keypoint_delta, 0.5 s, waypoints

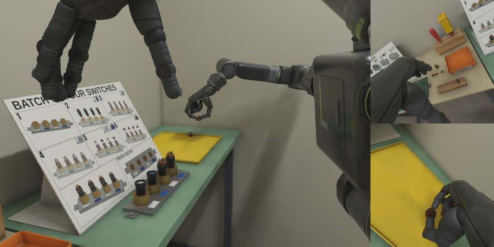R 48 243 1142, -1 100 0, -99 -1 13, 9, tips 18 30 107, 18 62 109, 7 44 64, -10 41 57, -22 41 52. L -72 31 315, 0 100 0, 99 0 -13, 96, tips 15 12 123, 21 -106 124, 4 -106 125, -13 -107 122, -28 -104 102. Base. Camera 343, 0 22 98, 100 2 0

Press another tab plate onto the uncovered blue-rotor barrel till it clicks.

R462494377492499500509499495t500507496i501491496m500500500r500501499l500500500 L499500500501500500501500500 B500500500
